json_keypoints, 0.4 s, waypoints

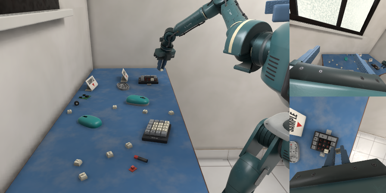R 49 -760 88, -1 -38 -92, -100 1 0, 18. L 428 97 431, 62 -78 -7, -78 -62 3, 110. Base. Camera 782 311 444, -46 -80 -38, -86 51 0
{"right": {"points": [49.6, -714.4, 198.9, 67.5, -760.5, 88.0, 29.9, -760.1, 88.1]}, "left": {"points": [353.2, 190.4, 439.8, 376.7, 56.1, 433.7, 478.3, 137.0, 429.2]}, "base": [0.0, 0.0, 0.000]}

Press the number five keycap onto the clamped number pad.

{"right": {"points": [127.4, -741.9, 185.6, 122.4, -790.7, 74.6, 90.0, -774.2, 74.7]}, "left": {"points": [353.6, 190.2, 439.7, 377.1, 55.9, 433.6, 478.7, 136.8, 429.1]}}
